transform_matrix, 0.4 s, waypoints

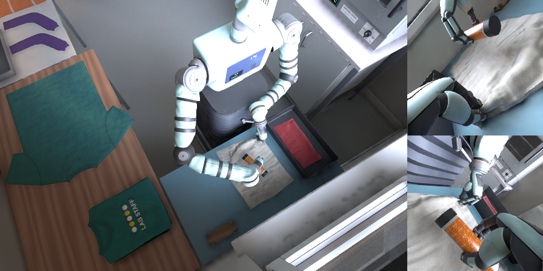R 428 -116 72, 1 3 -100, -29 96 3, 26, tips 13 21 104, 18 59 105, 3 60 105. L 313 0 13, 0 0 -100, -100 7 0, 0, tips 13 -29 106, 19 -39 104, 4 -38 105. Base. Camera 542 -439 1258, -30 14 -94, 50 86 -3
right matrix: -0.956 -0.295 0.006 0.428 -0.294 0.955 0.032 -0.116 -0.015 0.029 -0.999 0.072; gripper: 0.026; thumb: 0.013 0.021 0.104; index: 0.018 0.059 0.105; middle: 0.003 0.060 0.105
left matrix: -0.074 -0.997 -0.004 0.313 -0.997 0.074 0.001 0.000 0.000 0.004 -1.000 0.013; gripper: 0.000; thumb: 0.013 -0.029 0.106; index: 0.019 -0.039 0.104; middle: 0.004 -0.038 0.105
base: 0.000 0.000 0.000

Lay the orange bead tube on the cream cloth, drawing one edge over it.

right matrix: -0.851 -0.525 0.000 0.405 -0.525 0.851 0.002 -0.074 0.000 0.002 -1.000 0.051; gripper: 0.011; thumb: 0.015 0.036 0.100; index: 0.018 0.050 0.103; middle: 0.004 0.055 0.104
left matrix: -0.074 -0.997 -0.001 0.314 -0.997 0.074 0.004 0.001 -0.004 0.002 -1.000 0.009; thumb: 0.014 -0.052 0.097; index: 0.015 -0.028 0.099; middle: 0.004 -0.033 0.103
